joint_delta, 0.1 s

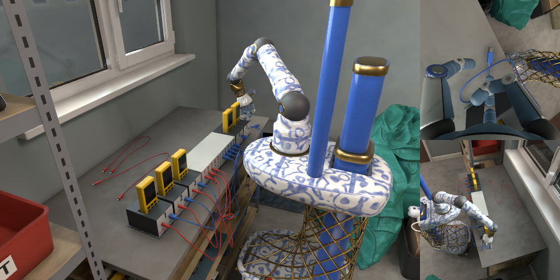R joints 49 56 10 78 -34 62 -147, 373 -421 822, -37 -15 -92, -54 84 8, 36, tips 0 -37 142, -18 -10 95, -17 9 147. Torso joints 529. Base. Camera -142 1044 1501, 42 -78 -47, -89 -46 -4

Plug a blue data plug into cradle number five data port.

R501500502503494492488500t500500500i500500500m499499500 B500500500
